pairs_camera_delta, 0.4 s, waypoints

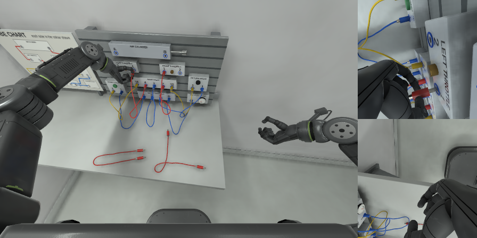R 303 22 509, -74 -42 52, 2 76 65, 15, tips 14 20 91, 14 58 92, 5 37 62, -9 34 55, -18 33 50. L -215 -216 657, 87 -17 46, 25 -64 -72, 2, tips 14 -28 90, 17 -48 92, 5 -38 52, -9 -36 47, -18 -35 43. Base. Head 0 52. Camera 613, 0 -62 -78

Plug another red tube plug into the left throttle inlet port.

R: position x=+0 y=+0 z=+0 grip=-1 thumb thumb_x=+0 thumb_y=+0 thumb_z=+0 index index_x=+1 index_y=+0 index_z=+0 middle middle_x=+0 middle_y=-1 middle_z=-1 ring ring_x=+0 ring_y=+0 ring_z=+0 little little_x=+0 little_y=+0 little_z=+0 | L: position x=-1 y=-5 z=+2 grip=-2 thumb thumb_x=+2 thumb_y=-7 thumb_z=-3 index index_x=+0 index_y=+8 index_z=-5 middle middle_x=+0 middle_y=+0 middle_z=+0 ring ring_x=+0 ring_y=+0 ring_z=+0 little little_x=+0 little_y=+0 little_z=+0 | base forward=+0 left=+0 turn_left=+0.0 | head pan=+0.0 tilt=-0.1
